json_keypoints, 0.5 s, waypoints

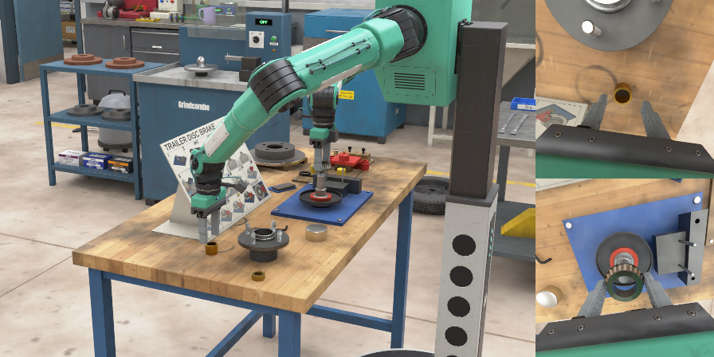R 336 11 139, 0 0 -100, -1 -100 0, 59. L 485 473 50, 0 0 -100, 1 100 0, 54. Base. Camera -408 2125 806, 38 -87 -30, -92 -40 0
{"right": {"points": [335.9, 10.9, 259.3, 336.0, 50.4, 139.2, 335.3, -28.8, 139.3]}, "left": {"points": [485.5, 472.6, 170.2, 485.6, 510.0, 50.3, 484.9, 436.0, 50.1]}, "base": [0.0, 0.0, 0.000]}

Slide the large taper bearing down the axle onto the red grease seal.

{"right": {"points": [336.9, 12.7, 209.1, 336.9, 47.3, 89.0, 336.3, -22.0, 89.1]}, "left": {"points": [485.5, 472.7, 170.1, 485.6, 510.1, 50.2, 484.9, 436.1, 50.0]}, "base": [0.1, 0.1, 0.000]}
